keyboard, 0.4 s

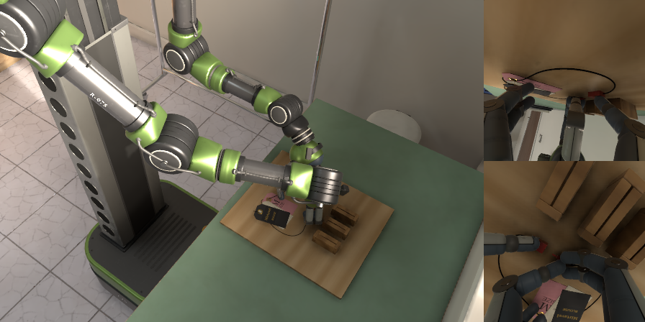R 196 1032 656, 3 100 -1, 5 -2 -100, 0, tips 0 -7 128, 12 4 130, -12 3 130. L 175 1013 702, -11 66 -74, 99 8 -8, 90, tips 0 54 145, 12 -53 147, -12 -53 147. Base. Camera 1865, 1 78 63, 100 -1 0

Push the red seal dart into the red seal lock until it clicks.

R> w1 k1 j1 thumb 0 1 0 index 0 -1 -1 L> x3
